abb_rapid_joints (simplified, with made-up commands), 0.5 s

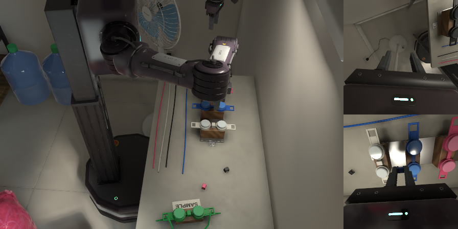R joints 101 42 -114 113 -72 0 -6, 421 -165 123, 0 0 -100, 23 97 0, 17. L joints 119 49 -127 98 -73 16 102, 502 292 195, 0 0 -100, -55 -83 0, 47. Torso joints 763. Base. Camera 133 -992 1057, 8 65 -76, 99 -13 -1
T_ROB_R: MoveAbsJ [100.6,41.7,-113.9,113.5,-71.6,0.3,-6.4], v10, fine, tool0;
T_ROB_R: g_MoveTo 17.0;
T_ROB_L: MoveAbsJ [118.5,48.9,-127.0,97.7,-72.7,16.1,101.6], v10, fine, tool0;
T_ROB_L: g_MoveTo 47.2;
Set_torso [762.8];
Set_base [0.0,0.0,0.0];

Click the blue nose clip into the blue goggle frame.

T_ROB_R: MoveAbsJ [95.2,33.2,-113.6,108.7,-69.0,-2.8,-3.4], v150, fine, tool0;
T_ROB_R: g_MoveTo 0.0;
T_ROB_L: MoveAbsJ [118.6,49.0,-127.0,97.8,-72.7,16.1,101.6], v10, fine, tool0;
